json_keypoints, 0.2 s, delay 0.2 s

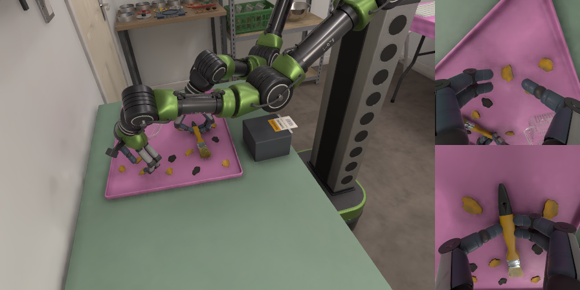R 589 145 844, 0 0 -100, -100 2 0, 15, tips 0 -16 128, 12 16 130, -12 17 130. L 772 279 865, -1 0 -100, 69 -72 0, 42, tips 0 30 129, 12 -29 130, -12 -29 130. Base. Camera 663 900 1411, -14 -75 -64, -97 25 -7
{"right": {"points": [588.6, 144.3, 964.1, 606.2, 144.2, 844.1, 571.1, 144.9, 844.1], "thumb": [0.0, -15.7, 127.8], "index": [11.5, 16.4, 130.2], "middle": [-11.5, 16.5, 130.1]}, "left": {"points": [772.8, 279.6, 985.0, 793.7, 256.7, 865.0, 750.6, 301.7, 865.0], "thumb": [0.0, 30.3, 129.3], "index": [11.5, -29.0, 130.2], "middle": [-11.5, -29.0, 130.2]}, "base": [0.0, 0.0, 0.000]}

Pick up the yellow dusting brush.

{"right": {"points": [591.5, 142.9, 999.2, 598.4, 148.3, 879.1, 578.4, 149.9, 879.7], "thumb": [0.0, -4.6, 121.6], "index": [11.5, 5.3, 125.3], "middle": [-11.5, 6.9, 125.2]}, "left": {"points": [772.8, 279.6, 985.1, 793.7, 256.8, 865.0, 750.7, 301.6, 865.1], "index": [11.5, -28.8, 130.2], "middle": [-11.5, -28.8, 130.2]}, "base": [-0.2, 0.0, 0.000]}
